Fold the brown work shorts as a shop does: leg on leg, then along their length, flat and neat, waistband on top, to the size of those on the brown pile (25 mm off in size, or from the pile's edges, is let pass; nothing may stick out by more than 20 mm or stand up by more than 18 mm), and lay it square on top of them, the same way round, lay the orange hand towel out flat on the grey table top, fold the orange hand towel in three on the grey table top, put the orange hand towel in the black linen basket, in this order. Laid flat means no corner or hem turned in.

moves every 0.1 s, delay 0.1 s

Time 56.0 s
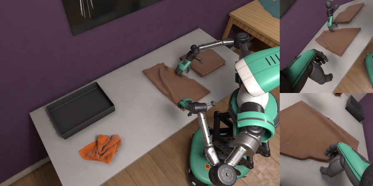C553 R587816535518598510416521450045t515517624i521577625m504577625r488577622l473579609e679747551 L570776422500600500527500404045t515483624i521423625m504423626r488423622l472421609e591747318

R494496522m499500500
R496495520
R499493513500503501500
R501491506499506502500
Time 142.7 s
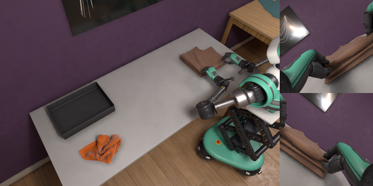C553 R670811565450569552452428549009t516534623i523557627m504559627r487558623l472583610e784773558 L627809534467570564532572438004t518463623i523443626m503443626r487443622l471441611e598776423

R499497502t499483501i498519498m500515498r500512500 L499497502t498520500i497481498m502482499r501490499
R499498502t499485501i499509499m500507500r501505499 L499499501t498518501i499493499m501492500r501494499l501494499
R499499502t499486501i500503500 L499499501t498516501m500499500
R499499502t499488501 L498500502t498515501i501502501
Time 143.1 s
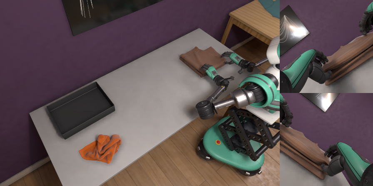C553 R670809566449569552452428549036t515524623i521575625m504575625r487573623l472576609e784772558 L626808535467570564532572438036t516475623i520424625m505425625r488429622l472426609e598775423

R499499502t499489501m500499500 L498499503
R498500502i500499500 L498499503i500501500
R498500502 L498499503t500504501
R499500502 L498499502t500501501
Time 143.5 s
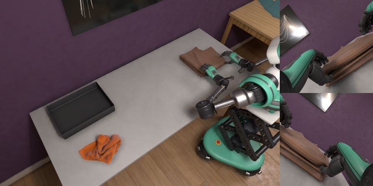C553 R669808566450569552452428550040t515518624i521574625m504573625r487573622l472576609e784772558 L626807535467570564532572438045t514487624i521426626m504426625r488426621l472424609e598775423

R499499502t499495501 L498499503t500499501
R499499502 L497499503t500497501
Rt498497500 Lt501495501
Rt498499500 Lt501494500
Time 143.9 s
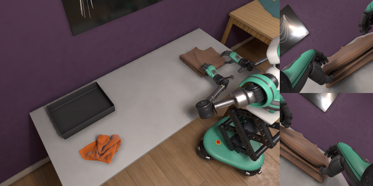C553 R669808567450569551451428550043t516515625i521573625m504573625r487573622l472576609e784772559 L626806536467570563532571438046t514487625i521427625m504426625r488426621l472424609e597775423

Rt498500500 L499500501t501493500
Rt498501500 Lt501494499
Rt499502500 Lt501495499
Rt499502500
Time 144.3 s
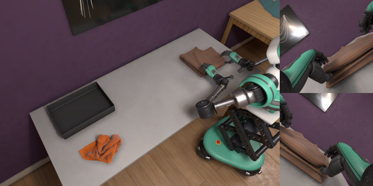C553 R669808567450569551451428550042t514517625i521573625m504573625r487573622l472576609e784772559 L625806536467570563532571438039t515480625i521427625m504426625r488426621l472424609e597775423

Rt500502500 Lt500499500
Rt500502500 Lt500501500
hold
Rt500502500
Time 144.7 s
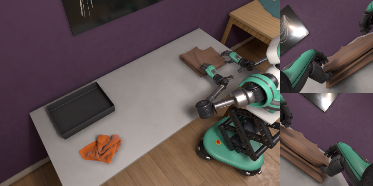C553 R669808567450569551451428550039t514519625i521573625m504573625r487573622l472576609e784772559 L625806536467570564532572438037t515479624i521427625m504426625r488426621l472424609e597775423

hold
R501500498t501501500 L502499498
R504499494499500499500 L505499494499500500500e499496499
R507499490498500499500 L507499490498500499500
R508498488498500499500 L508498488
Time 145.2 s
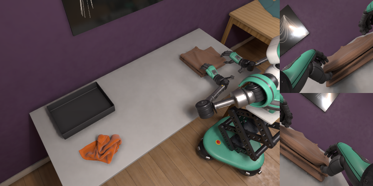C553 R670808566450570551451429550038t515520625i521573625m504573625r487573622l472576609e784772558 L626806534467570563532571437038t515479624i521427625m504426625r488426621l472424609e597774423

R509497488498500499500 L508497488498500498500
R509494490497500498500 L507494489497500498500
R508491493496500497500 L504490490496500497500
R505490496497500497500 L502488492496500498500
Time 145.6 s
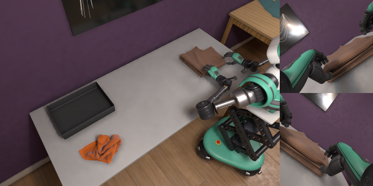C553 R674806561452573548449432553038t515520625i521573625m504573625r487573622l472576609e787770557 L630805530469573561534568435038t515479624i521427625m504426625r488426621l472424609e597773421

hold
R501498500
hold
hold
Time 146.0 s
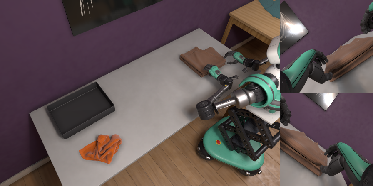C553 R675804561453575547448434554038t515520625i521573625m504573625r487573622l472576609e788768557 L630802528470576558535566433038t515479624i521427625m504426625r488426621l472424609e597771419

hold
L500499500
R499499500t500504500i500497500m500497500r500497500l500497500 L500499501500500499500t500498500i500503500m500502500r500502500l500503500
R497496504498499499500t500509500i500491500m500492500r500491500l500491500 L497496504498500498500t500493500i500508500m500508500r500508500l500509500
R494492508496499498500t500509500i500491500m500491500l500491500 L494493507497501497500t500489500i500512500m500511500r500512500l500512500
R493489510494498497500t501512497i500494499m500497499 L492489508496502496500t500495500i500505500m500505500r500506500l500504500
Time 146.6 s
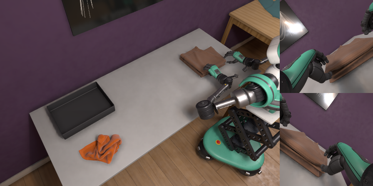C553 R674803562454576545447435555027t515526625i521568626m504568625r487568622l472570609e788768558 L629801529472577557536564432029t515475624i521432625m504431625r488431621l472430609e596770420

R492487509493497496500t500502500i500498500m500499500 L492487509495503495500t500490497i500505498m500502499r500505500l500504500
R491485510492497495500t500501500i500498500m500498500r500496500l500497500 L491486510494503494500t499500500i500502500m500501500r500502500
R490486512492498495500t501513496i500492498m500495499 L489487512493502494500t499499501m500504501r500503500
R488487514492497495500t499500500i500498500m500499500 L488488514493502494500t500501502i500501501
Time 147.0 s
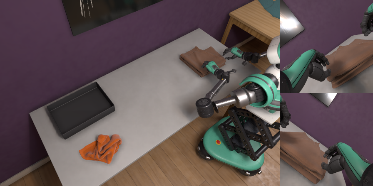C553 R670798566457583535442445559017t515531624i521563625m504564625r487563622l472565609e788763560 L626796533480583552538556426016t515468623i521438625m504436625r488438621l472436609e594765420

R487489515491497495500t500501500i500499500m500499500 L487489515493503493500t501497500i500502500m500501500
R485492516491496495500t501511496i500494498m500496499 L486492516492504494500t502481494i500511497m500505498
R484495516492496494500t500498501i500500501m500499500e486491509 L485495517492504494500t500499500i500501500m500501500e495488511
R481497516494496494500t500502500i500499500m500499500 L484498519492504496500i500497500
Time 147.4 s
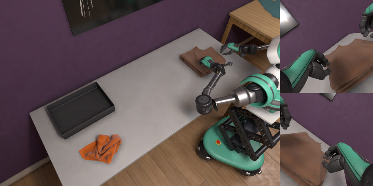C553 R664795572463591521434458563001t516542621i521556624m504560624r487561622l472564609e783759564 L620793540491590542539542418000t516458622i521445624m504441625r488439621l472437609e592760425

R478498516496495494500t501508497i500495498m500497499 L482499521492505497500m500498501
R475499516496494494500t500495502i500502501m500500501 L481499522492506498500
R472498515496494493500t499492502i500504501 L481499523493506498500
R470498515496495493500 L480499524493506498500
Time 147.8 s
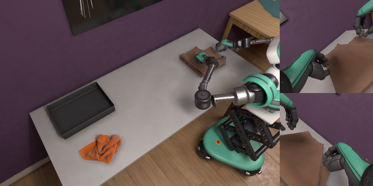C553 R656795578470594514427468560004t516540623i521557625m504560625r487561622l472564609e775758567 L613793547497594533534532412012t515467624i521439625m504439626r488439621l472437609e591758430

R469498515496495494500 L479499525492506499500
R469499515496494494500e465493507 L479499525492506499500
R469499515496494494500e463491505 L480499525492506498500
R470498515496494493500 L480500525492506498500
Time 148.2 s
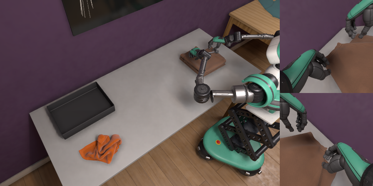C553 R643795584478597506419479555013t515533624i521560625m504561625r487561622l472564609e761757570 L605793558502598522527521406013t515467624i521439625m504439626r488439621l472437609e591756440

R471498516496495494500 L480500524492505499500
R473500517497495495500 L482502523493505500500
R475502519498496495500 L482502524495504500500e508495530
R475504520499497496500 L482506525497503500500
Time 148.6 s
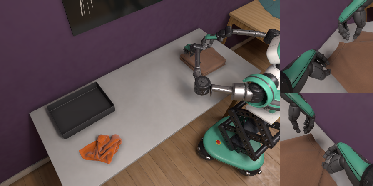C553 R630795592488599498413491549013t515533624i521560625m504561625r487561622l472564609e742754570 L596793568506599510519509402013t515467624i521439625m504439626r488439621l472437609e594753456

R476508520500497497500 L482509524497503501500
R479511518500497498500 L485513520497503501500
R483513516500497498500 L488514516498503501500
R489515511500498498500 L493515510499502501500
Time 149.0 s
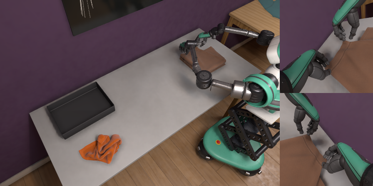C553 R622799599493600497411495546013t515533624i521560625m504561625r487561622l472564609e731754568 L590797576506600506515505401013t515467624i521439625m504439626r488439621l472437609e598753465

R494515505500499499500 L496514505499501500500
R497516502 L498515502
R499518502 L500517501
R500518501 L500518500
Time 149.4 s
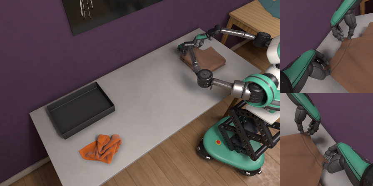C553 R620806601494600497410496544013t515533624i521560625m504561625r487561622l472564609e725757565 L589805579506600504513503401013t515467624i521439625m504439626r488439621l472437609e602757470

R500517500 L500516500
R500510500 L500509500
hold
Li500500501
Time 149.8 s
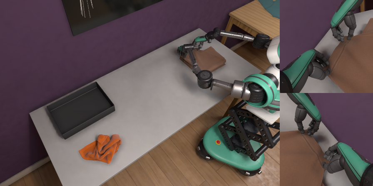C553 R620811601494600497410496544013t515533624i521560625m504561625r487561622l472564609e724759564 L589808579506600505513504401011t515465624i521439625m504439626r488439621l472437609e602759470

Lt499503501
L500503500
Lt499504501
R500501500
R500503500t501499501 L499504499t499504501
Lt499505501
hold
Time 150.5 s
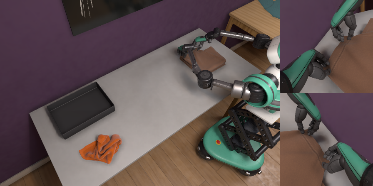C553 R620811601494600497410496544012t515533624i521560625m504561625r487561622l472564609e724759564 L589809579506600505513504401011t515466624i521439626m504439626r488439621l472437609e602759470

hold
hold
Ri500500501 Lt499506501
Rt500498501 L500504499
Rt500497500
hold
Ri500501500 L499504499t500506501
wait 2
R499495500e500494502 L500497499t499507502
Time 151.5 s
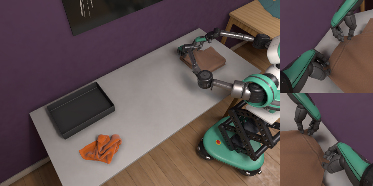C553 R620811601494600497410496544013t515533624i521561626m504561625r487561622l472564609e724759564 L589809579506600505513504401012t515466624i521439626m504439625r488439621l472437609e602759470

R500488500 L499490499
R500482500 L499485500e497490499
R501480499t500501500 L500481499
R503481497500501501500 L502481496501498500500t500497499
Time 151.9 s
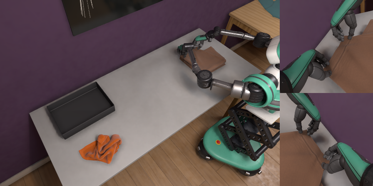C553 R620806601494600497410496544015t515531624i521561626m504561625r487561622l472564609e725756566 L589805579506600504513504401018t514473626i521439626m504439625r488439621l472437609e601756470

R507483495501503502500 L505483493502496500500t501495499
R515486490501505503500 L510485487503496500500
R522488485501505503500 L513487480504495500500
R526491482501506503500 L516490476504494500500
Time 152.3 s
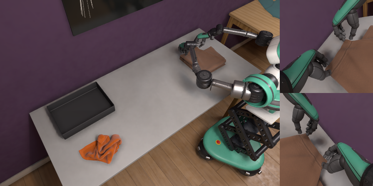C553 R622800599491600498412493548014t515533624i521561626m504561625r487561622l472564609e731755568 L591799576505600507518506402014t515469625i521439626m504439625r488439621l472437609e598754465

R527494481501506503500 L518494475504494500500t500499500
R527498482501505503500 L518497475503495500500
R526500483501505503500e531500503 L518500476503495500500
R526502483501506503500e529499501 L518501476503495500500
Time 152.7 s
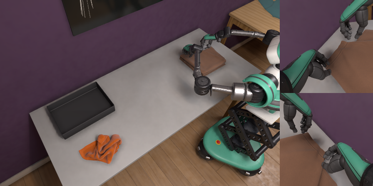C553 R633797592486599501417488554014t515533624i521561626m504561625r487561622l472564609e745755571 L597796566504599514526512404013t515468625i521439626m504439625r488439621l472437609e593754452

R527502483501506502500 L518502476503494500500
R527502483501505502500 L518501476503494500500
R527502482501505502500 L519502476502495500500
R526502482501505502500 L519502477502495500500e498500482
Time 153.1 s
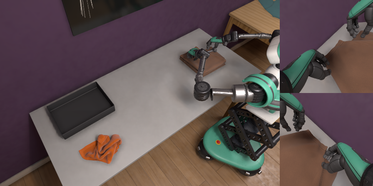C553 R644798585482598505422483561014t515533624i521561626m504561625r487561622l472564609e758756571 L605796557502598519534517407013t515467625i521439626m504439625r488439621l472437609e592755442

R525503483502505502500 L518502477502495501500e498499483
R524503483502505502500 L517503478503495501500
R523503483501505502500 L517503479503495500500
R520502484501505502500 L516503480502495500500
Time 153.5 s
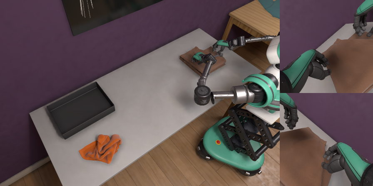C553 R654799578479597509428479566014t515533624i521561626m504561625r487561622l472564609e768757569 L612797547499597523540521411013t515467625i521439626m504439625r488439621l472437609e591756435

R518504485501504502500 L514503481502496500500
R516505486501503501500 L513504483501497500500
R515505486 L512505485
R513505488e510497497 L510505487
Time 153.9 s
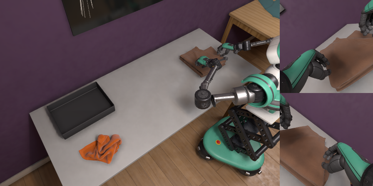C553 R662800571476597511433475570014t515533624i521561626m504561625r487561622l472564609e774758567 L618798540497597526545524414013t515467625i521439626m504439625r488439621l472437609e591757430

R510505490 L508505489
R506503494 L506503493
hold
hold
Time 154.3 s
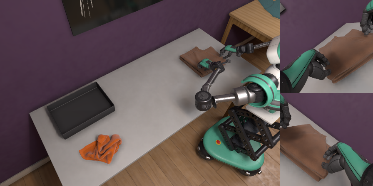C553 R666802567477597512433475570014t515533624i521561626m504561625r487561622l472564609e778758566 L622800535497597526546524414013t515467625i521439626m504439625r488439621l472437609e592758427

hold
hold
hold
L500500501
hold
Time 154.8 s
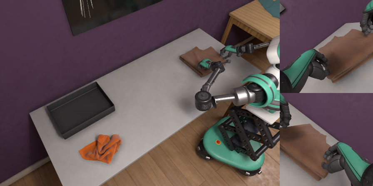C553 R666802567477597512433476570014t515533624i521561626m504561625r487561622l472564609e778758566 L622800535497597525546524414013t515467625i521439626m504439625r488439621l472437609e592758427

hold
L500500500
hold
Lt500502500i500498500m500498500r500498500l500498500
R500500500499500499500 L499500501499500500500t500507500i500493500m500493500r500492500l500493500
R500500500498501499500 L498500503498499500500t500513500i500488500m500487500r500489500l500489500
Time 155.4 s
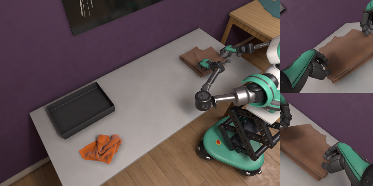C553 R666802567477597511433476570014t515533624i521561626m504561625r487561622l472564609e778758566 L622801535497597525546523414018t515470625i521437626m504437625r488436621l472434609e592758428

R500499500498501498500 L497499504497499499500t500516500i500484500m500484500r500488500l500487500
R501500500498501498500 L497499504497499498500t500517500i500483500m500483500r500487500l500483500
R501500500498500497500 L496499504496499499500r500487500
R501500500498500497500 L496500504496499499500
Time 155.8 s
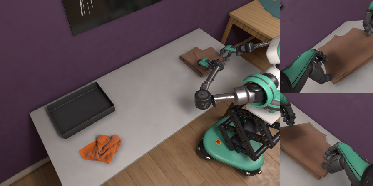C553 R667802567480598509433480571014t515533624i521561626m504561625r487561622l472564609e777757566 L621800537499598521547519414053t515487625i521419626m504419626r487422622l472417610e591758430

R501499500497501497500 L495500504496498498500
R501499500497501497500 L495500504496498498500
R500499500497501497500 L495500504495498499500
R500500500497501496500 L496500504495498499500
